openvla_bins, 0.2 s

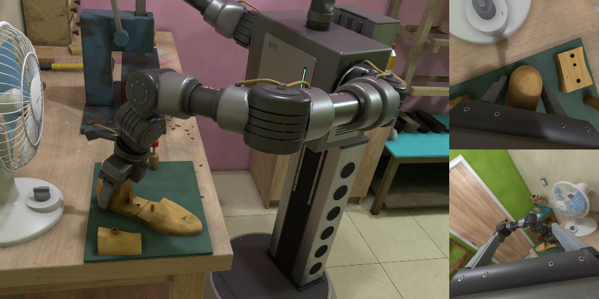R -92 -396 946, -11 64 -76, -96 13 25, 110. L -244 95 914, -40 71 58, 38 -45 81, 69. Camera 623, 11 -84 -53

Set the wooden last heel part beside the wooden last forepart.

128 128 128 128 128 128 255 128 128 128 128 128 128 170
